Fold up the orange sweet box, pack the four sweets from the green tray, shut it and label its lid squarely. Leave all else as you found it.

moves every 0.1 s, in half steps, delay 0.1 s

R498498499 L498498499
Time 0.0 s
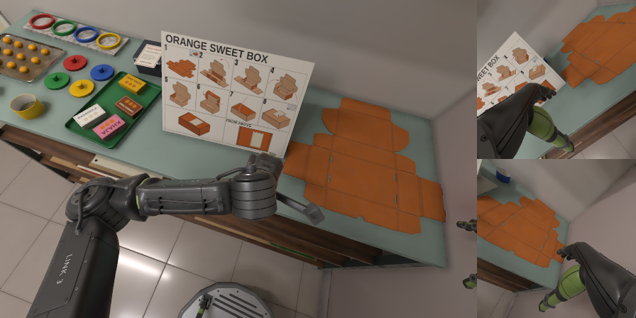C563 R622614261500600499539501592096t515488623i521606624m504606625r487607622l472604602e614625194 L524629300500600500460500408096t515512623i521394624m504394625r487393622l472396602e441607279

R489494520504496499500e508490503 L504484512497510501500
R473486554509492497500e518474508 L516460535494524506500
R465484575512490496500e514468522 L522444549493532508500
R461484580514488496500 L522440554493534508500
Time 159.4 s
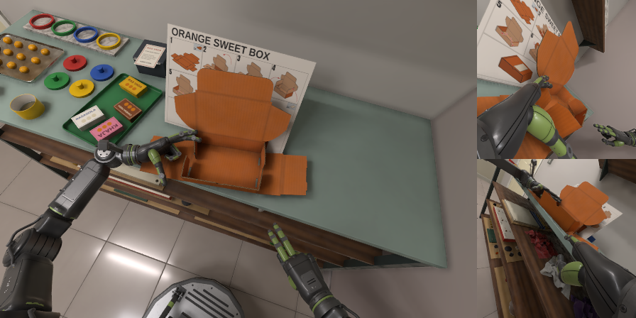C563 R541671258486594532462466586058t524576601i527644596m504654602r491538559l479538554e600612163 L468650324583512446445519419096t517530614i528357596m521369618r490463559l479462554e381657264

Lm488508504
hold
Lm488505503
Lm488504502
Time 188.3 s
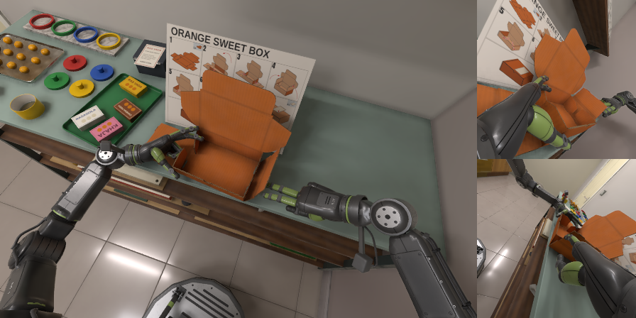C563 R547644287487599507412486545055t524576601i527643597m495649606r491538559l479538554e590602203 L470648326587512452451520415096t510508624i527357597m513374622r490463559l479462554e382660263

Rm513504496
Rm513506494 Lt501499500
Rm514505493 Lt506499501
Rm512505493 L501506496t509498501
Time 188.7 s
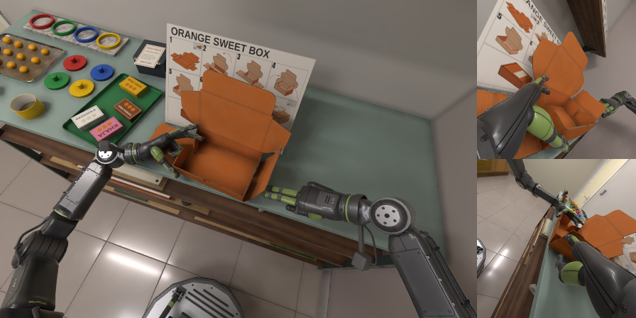C563 R547645288487599506412486545056t524576601i527643597m506650606r491538559l479538554e590602203 L470647327587512453451524416096t507508623i527357597m504378624r490463559l479462554e383661263

Rm507505493 Lt506499501
Rm497505493 L501514496490500505500t498500500
Rm486505493 L502526494485500508500t493501499
Rm486505493 L502528494t493500499
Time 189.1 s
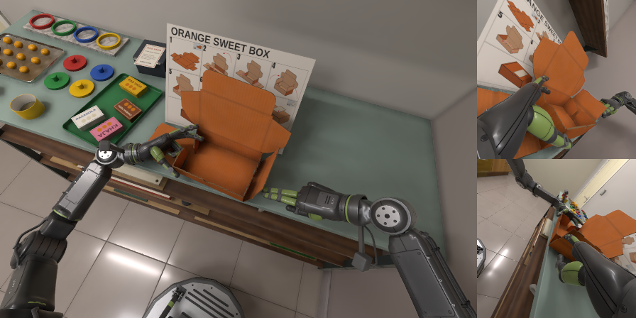C563 R547645287487599506412486545058t524576601i527643596m512654602r491538559l479538554e590602203 L470647326587512452451522416096t512508624i527357597m506377624r490463559l479462554e383660263

Rm486505493 L500496500503500499500
Rm488504493 Lt498500500
Rm494504493 Lt501500500
Rm504505493 Lt506499501
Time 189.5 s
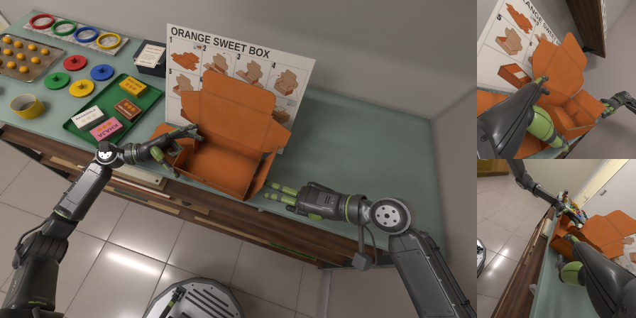C563 R547645288487599506412486545059t524576601i527643596m494657596r491538559l479538554e589602203 L470646327587512453451525416096t506509623i527357597m502379624r490463559l479462554e383661263

Rm514505493 Lt510498501
Rm514505493 L501508496492500504500t506498501
Rm514502496 L502522494487502506500t504499500
Rm512499499 L502532494484502509500t500501500
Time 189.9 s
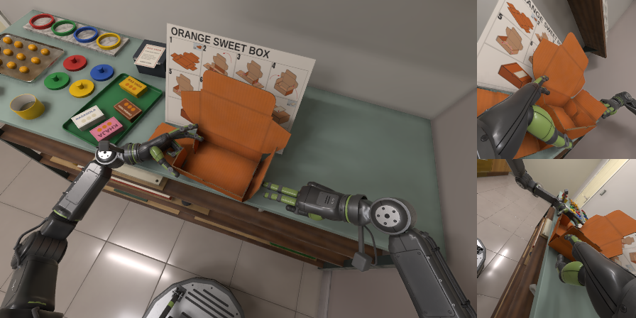C563 R547645287487599506412486545062t524576601i527643596m507661591r491538559l479538554e590602203 L470647326587512453451523416096t514507624i527357597m503378624r490463559l479462554e383661263

Rm506495506 L502530494t494501500
Rm496489515 L501526496487500506500t492500499
Rm486489514 Lt493499499
Rm487488513
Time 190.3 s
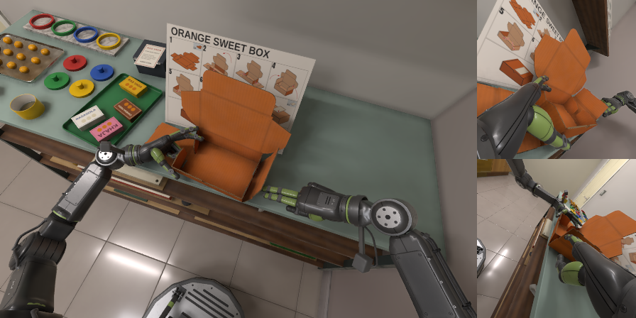C563 R547645287487599507412486545058t524576601i527643596m512654601r491538559l479538554e590602203 L470648326587512452451520415096t509507624i527357597m512374622r490463559l479462554e383660263

Rm487490509 L499500502500500500500t498500500
Rm489497502
Ri499500501m498506495 Lt501500500
Ri498498504m506509492 Lt506500501
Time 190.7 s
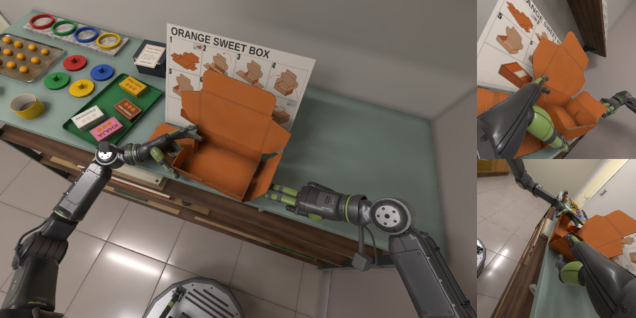C563 R547645287487599506412486545053t524576601i527643597m495644611r491538559l479538554e590602203 L470647326587512453451524416096t506508623i527357597m505377624r490463559l479462554e383661263

Ri498497505m509507493 L501508496t507499501
Ri500500501m513508490 Lt504499500
Ri501502498m514508489 L501514496491500503500t504500500
Ri501504495m513509487 L501526496485502508500t497500500
